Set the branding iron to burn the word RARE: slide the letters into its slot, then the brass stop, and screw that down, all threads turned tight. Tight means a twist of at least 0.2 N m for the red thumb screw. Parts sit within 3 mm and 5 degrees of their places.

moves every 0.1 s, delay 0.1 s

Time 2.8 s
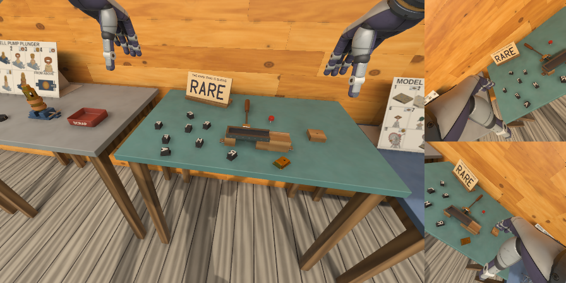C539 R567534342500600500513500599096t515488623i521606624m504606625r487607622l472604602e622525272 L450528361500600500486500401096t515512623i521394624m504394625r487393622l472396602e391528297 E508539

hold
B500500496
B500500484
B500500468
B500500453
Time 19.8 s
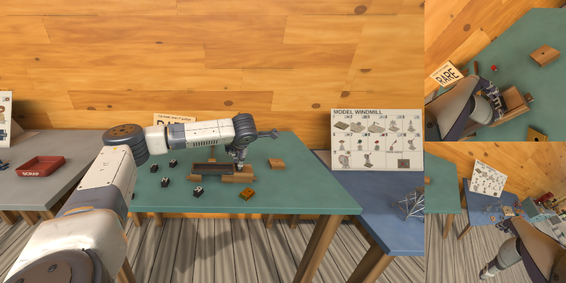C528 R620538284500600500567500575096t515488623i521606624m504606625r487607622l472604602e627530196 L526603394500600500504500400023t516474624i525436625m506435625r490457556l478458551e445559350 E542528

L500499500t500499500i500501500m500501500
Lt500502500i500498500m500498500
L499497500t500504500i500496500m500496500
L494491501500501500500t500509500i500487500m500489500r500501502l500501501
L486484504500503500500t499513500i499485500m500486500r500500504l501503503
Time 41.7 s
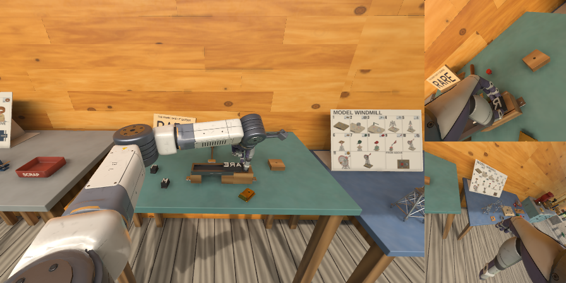C528 R620539284500600500567500575096t515488623i521606624m504606625r487607622l472604602e627530196 L532604395499600500501500400023t515474624i524437626m507436625r489457556l478458551e451559351 E542528

L484501500e484500497
L489501501
L495501500500500500500
hold
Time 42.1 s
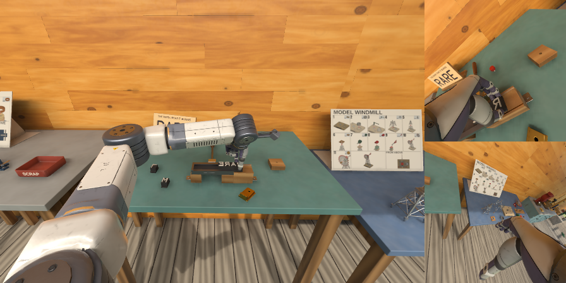C528 R620538284500600500567500575096t515488623i521606624m504606625r487607622l472604602e627530196 L526603395500600500502500400023t515474624i524437626m507436625r489457556l478458551e445559350 E542528

L500501500
hold
Lt502484496i498508498m499507498
L500500500t501494499i499503499m500502499
Lt500501500i500499500m500499500
L501500500t500503500i501497500m500497500
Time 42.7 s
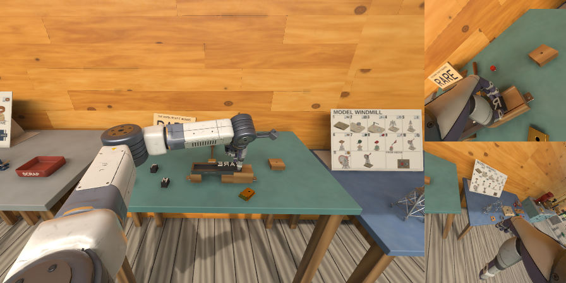C528 R620538284500600500567500575096t515488623i521606624m504606625r487607622l472604602e627530196 L526603395500600500501500400023t515475624i524437626m507436625r489457556l478458551e445559350 E542528

L503500500t500505500i500495500m500495500
L507500500t500510500i500486500m500488500r500500503l501502503
L510500500t500507500i500489500m500490500r500501504l501503504
L513500501t500503500i500493500r500502507l500501504
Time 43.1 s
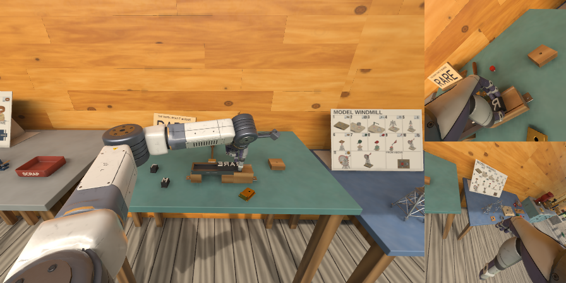C528 R620538284500600500567500575096t515488623i521606624m504606625r487607622l472604602e627530196 L527603395500600500501500400035t515480624i524430626m507430625r490458556l478458551e446559351 E542528

L514499504i500499500r500500504l501502503
L511499510r500500504l501502503
L506500514l501501503
L499501515r500500502
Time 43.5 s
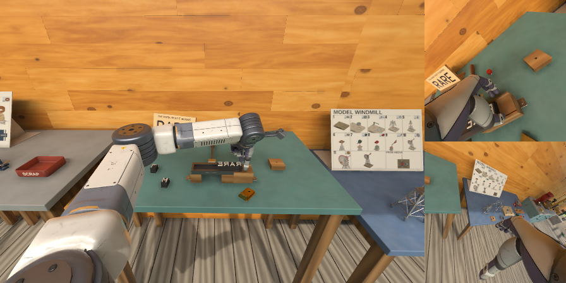C528 R620538284500600500567500575096t515488623i521606624m504606625r487607622l472604602e627530196 L532603396500600500501500400045t515483624i524423626m507423625r490459563l479461556e451559352 E542528

L494500513r500500502
L488500508l500500501
L483500503r500501501l500500501
L480500500
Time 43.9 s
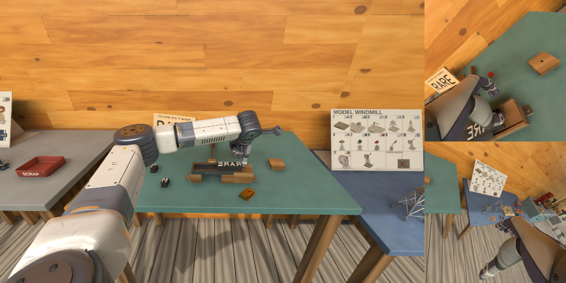C528 R620538284500600500567500575096t515488623i521606624m504606625r487607622l472604602e627530196 L530603401500600500501500400045t515483624i524423626m507423625r490459565l479461559e451559351 E542528

L480500500t500499500r500501501
L480500501
L480500501t499499500
L480500500
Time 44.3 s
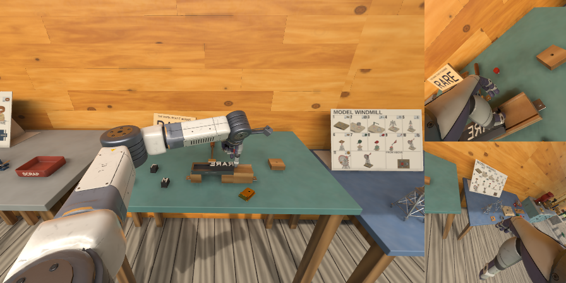C528 R620538284500600500567500575096t515488623i521606624m504606625r487607622l472604602e627530196 L522603402500600500501500400045t516483624i524423626m507423625r490460566l478461559e443559350 E542528

L480500500
L480500500
L481500501
L483500500
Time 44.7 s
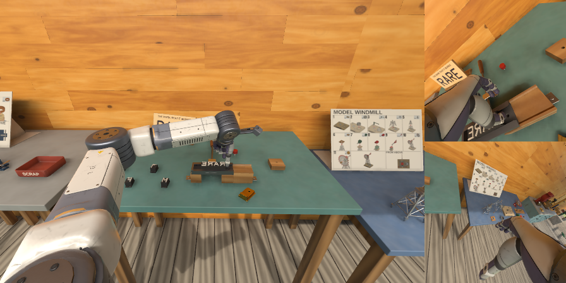C528 R620538284500600500567500575096t515488623i521606624m504606625r487607622l472604602e627530196 L514603402500600500501500400044t515482624i524423626m507423625r490460566l478461559e436560348 E542528

L486500500
L490500500
L494500500t498500500
hold
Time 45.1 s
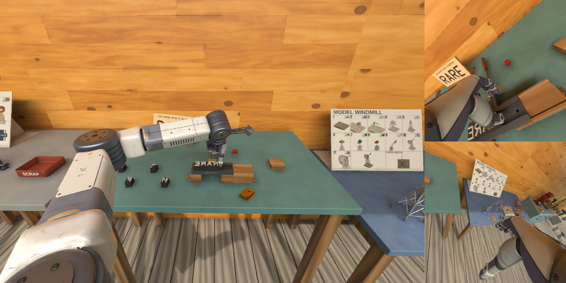C528 R620538284500600500567500575096t515488623i521606624m504606625r487607622l472604602e627530196 L508603402500600500501500400044t515482624i524423626m507423625r490460566l478461559e430560346 E542528

hold
Lt498501500
hold
Lt498495500i500506500m499505500
L502499500t499495500e502496500
L504497500m500505500
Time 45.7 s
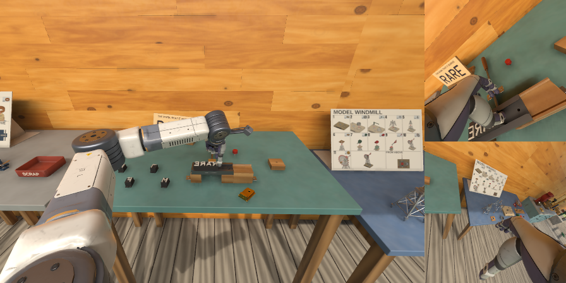C528 R620538284500600500567500575096t515488623i521606624m504606625r487607622l472604602e627530196 L507603402500600500502500400043t516482625i524424626m507424625r490460566l478461559e430560346 E542528

L505490497500503500500t500496499i499503499r500500499
L507485491501507500500t500492498i499505499m500504499r500499498l501499498
L513483477503515499500t500499500i500500499m500501500r500499500l501500500
L519486463504523499500i500499500r500500501
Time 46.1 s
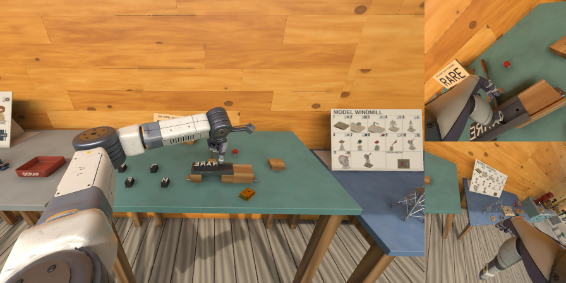C528 R620538284500600500567500575096t515488623i521606624m504606625r487607622l472604602e627530196 L510600400500600501497501400030t515475624i523431625m506429625r490460565l479461559e430558346 E542528

L524493454504527499500t500504501
L526502452504526499500l500500501
L526511453504526498500
L523517457503525498500e494503496
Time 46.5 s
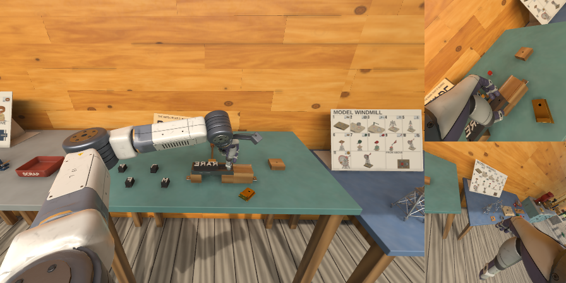C528 R620538284500600500567500575096t515488623i521606624m504606625r487607622l472604602e627530196 L519596383502600507463507407032t515477624i523430625m506430625r490460566l479461559e426559344 E542528

L517520466502522498500e494503497
L513521475502518498500e495504497
L507520486501512498500
L503516494500507499500
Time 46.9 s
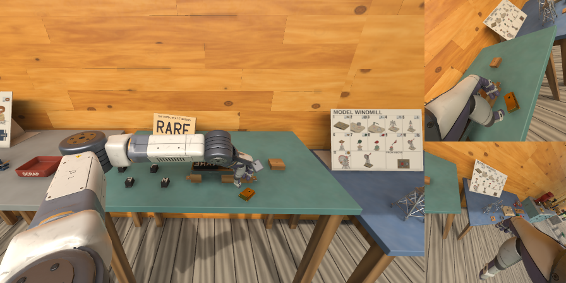C528 R620538284500600500567500575096t515488623i521606624m504606625r487607622l472604602e627530196 L527604369507599510436512424032t515477624i523430625m506430625r490460566l479461560e424560343 E542528

L501508499
L500503500
hold
hold
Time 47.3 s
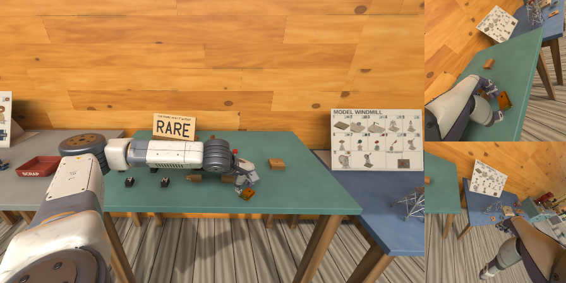C528 R620538284500600500567500575096t515488623i521606624m504606625r487607622l472604602e627530196 L528608367509599510432513428032t515477624i523430625m506430625r490460566l479461560e423562342 E542528

L501506500t500495500i500504500m500505500
L501513500500499500500
L501517500t500495500i500504500m500505500
L500517500t500496500i500504500m500505500
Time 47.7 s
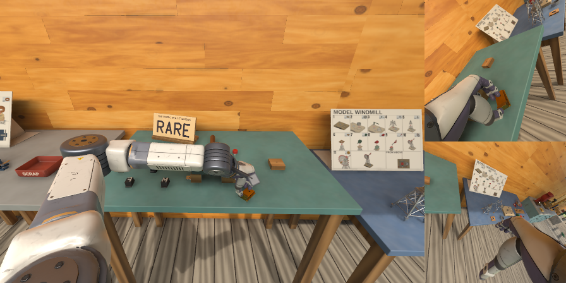C528 R620538284500600500567500575096t515488623i521606624m504606625r487607622l472604602e627530196 L528612367509599509432513428023t515472624i523434625m506434625r490460566l479461560e424563343 E542528

L500513500t500496500i500504500m500505500
L500508500t500496500i500504500m500505500
L500504501t500496500i500504500m500505500
Lt500496500i500504500m500505500
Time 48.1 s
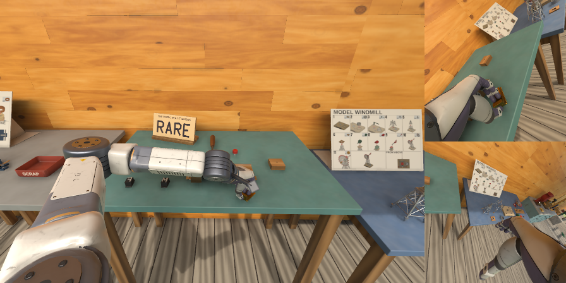C528 R620538284500600500567500575096t515488623i521606624m504606625r487607622l472604602e627530196 L529616367509599510432513428015t515468624i523438625m506439625r490460566l479461560e424564343 E542528

Lt500496500i500504500m500505500
Lt499500500i500504500m500505500
Li500504500m500505500
Li500505500m500505500
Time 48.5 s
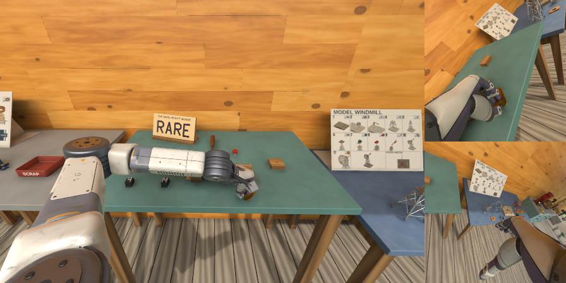C528 R620538284500600500567500575096t515488623i521606624m504606625r487607622l472604602e627530196 L529615367509599510432514428009t515467625i523443625m507444625r490460566l479461560e424564343 E542528

Li500505500m500505500
Li500505500m500504500
Lt501493498i500501499m500501499r500500499
Lt501486496i499503498m499504498r500500497l500500498
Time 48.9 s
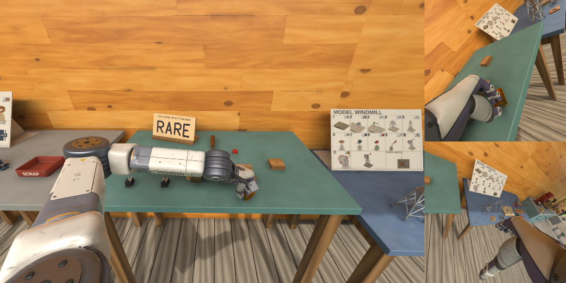C528 R620538284500600500567500575096t515488623i521606624m504606625r487607622l472604602e627530196 L529615367509599510432514428006t515468625i524447626m507447625r490460566l479461560e424564343 E542528

Lt502480493i498506496m499507496l501500497
Li498508497m499508496r500500497
L499502500t502482494i498508497r500500497l501499497
L499492500r500500497
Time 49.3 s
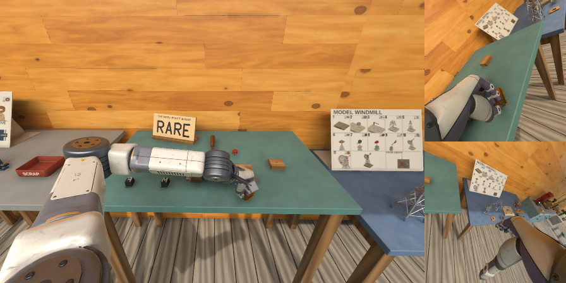C528 R620538284500600500567500575096t515488623i521606624m504606625r487607622l472604602e627530196 L529615367509599510432514428003t515465624i523447625m506447625r490460563l479461557e424564343 E542528

L499478502499502500500r500500497l500500498
L499460509500509500500m499509496r500500497l500500498
L497451517500517500500
L496456526500524500500r500499497l500499498
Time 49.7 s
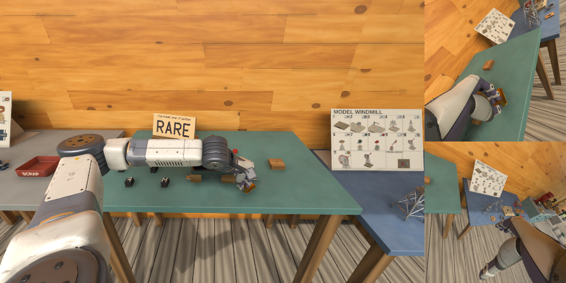C528 R620538284500600500567500575096t515488623i521606624m504606625r487607622l472604602e627529196 L528605369509599509426513434003t515464624i523446625m506446625r490460560l479460554e423562342 E542528

L495469534499528500500
L494484539500530500500
L494496540500531500500r500499499l500499498
L496506535500530499500e520503511
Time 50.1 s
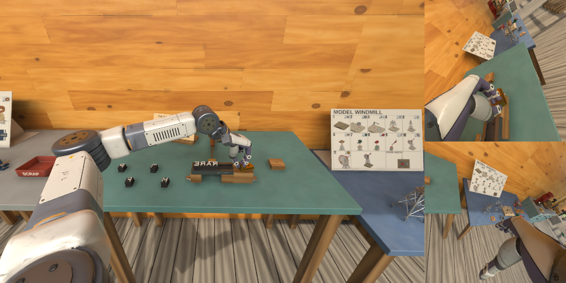C528 R620538284500600500567500575096t515488623i521606624m504606625r487607622l472604602e627529196 L526594383511599504406512467003t515465624i523446625m506447625r490459557l478460552e422559342 E542528

L497512527500526499500e521504511
L498513517501518499500r499499499l500499500e516504507
L498513509501511500500
L499507503501506500500
